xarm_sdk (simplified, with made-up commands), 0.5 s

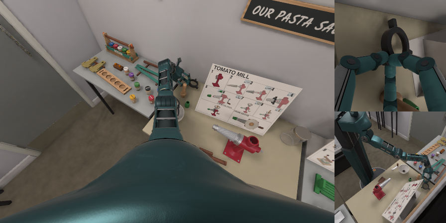R 694 -153 55, 0 -75 -67, -87 -33 37, 3, tips 0 -12 152, 5 3 149, -10 6 152. Base. Camera 97 -2 681, 50 -1 -86, -2 -100 0
arm.set_servo_cartesian([694.0, -152.7, 54.6, 150.7, -40.3, -49.4])
arm.set_gripper_position(16)
arm.move_thumb(0.0, -12.4, 151.8)
arm.move_index(4.7, 2.7, 148.5)
arm.move_middle(-9.8, 5.7, 152.3)
base.move(0.0, 0.0, 0.0)

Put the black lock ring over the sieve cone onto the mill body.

arm.set_servo_cartesian([694.7, -152.8, 99.0, 150.8, -40.4, -49.4])
arm.set_gripper_position(0)
arm.move_thumb(0.0, 2.2, 143.7)
arm.move_index(-1.3, -2.3, 143.5)
arm.move_middle(7.2, -8.3, 139.3)
